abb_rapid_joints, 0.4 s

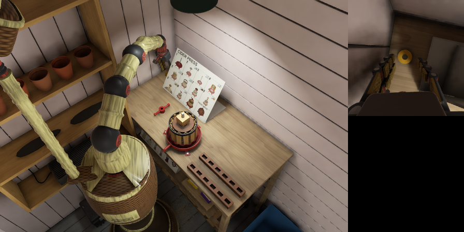R joints 20 58 22 43 -6 46 25, 816 -307 65, 14 -13 -98, -66 -75 0, 58. Torso joints 431. Base. Camera -670 -285 1442, 61 -2 -79, -9 -99 -5
MoveAbsJ [20.1,58.1,21.6,43.3,-5.6,46.5,24.7], vmax, fine, tool0;
g_MoveTo 57.9;
Set_torso [431.2];
Set_base [0.0,0.0,0.0];

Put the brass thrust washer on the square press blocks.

MoveAbsJ [20.3,61.0,20.8,41.2,-5.6,46.0,24.5], vmax, fine, tool0;
Set_base [0.2,0.0,0.0];
